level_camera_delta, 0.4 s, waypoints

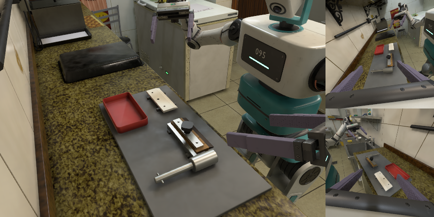R 15 319 911, -13 48 -87, -98 7 18, 128. L 163 308 358, -61 43 66, 78 19 60, 128. Base. Camera 543, -3 58 82, 100 5 0

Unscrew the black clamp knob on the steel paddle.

R500500500 L454529557482539526500 B500500500
